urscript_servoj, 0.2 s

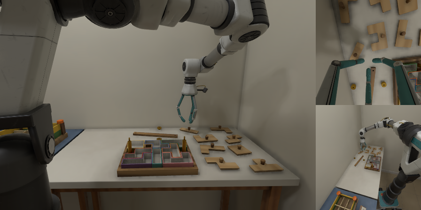R joints 58 89 -79 81 -87 69 46, 393 -601 93, 0 1 -100, -59 81 1, 30, tips 0 -21 199, 18 11 200, -18 11 200. Torso joints 501. Base. Camera -336 -196 382, 93 -29 -24, -30 -95 -1
servoj([1.0097, 1.5476, -1.3775, 1.4215, -1.5226, 1.2052, 0.7989])
rq_move(212)
set_thumb([0.000, -0.021, 0.199])
set_index([0.018, 0.011, 0.200])
set_middle([-0.018, 0.011, 0.200])
set_torso([0.501])
set_base([0.000, 0.000, 0.0000])

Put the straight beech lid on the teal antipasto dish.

servoj([1.0179, 1.4183, -1.3814, 1.2026, -1.5244, 1.2021, 0.7999])
rq_move(211)
set_thumb([0.000, -0.022, 0.199])
set_index([0.018, 0.010, 0.199])
